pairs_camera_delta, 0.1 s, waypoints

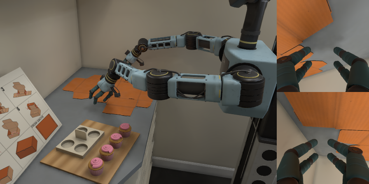R -102 -170 1547, -59 55 59, -28 55 -79, 21, tips 19 -19 131, 19 18 130, -19 18 130, -19 -19 130. L -204 31 1161, -52 66 54, -61 16 -78, 49, tips 19 31 131, 19 -34 132, -19 -34 132, -19 34 132. Base. Camera 1463, 3 -89 -45

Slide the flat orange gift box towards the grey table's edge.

R: position x=-10 y=+4 z=+13 rotation rx=+1.5 ry=-0.3 rz=+3.6 grip=+1 thumb thumb_x=+0 thumb_y=-1 thumb_z=+0 index index_x=+0 index_y=+1 index_z=+0 middle middle_x=+0 middle_y=+1 middle_z=+0 ring ring_x=+0 ring_y=-1 ring_z=+0 | L: position x=-1 y=+1 z=+0 rotation rx=+0.3 ry=-0.1 rz=+0.7 grip=-24 thumb thumb_x=+0 thumb_y=-10 thumb_z=+0 index index_x=+0 index_y=+14 index_z=+0 middle middle_x=+0 middle_y=+14 middle_z=+0 ring ring_x=+0 ring_y=-14 ring_z=+0 | base forward=+0 left=-1 turn_left=+0.0
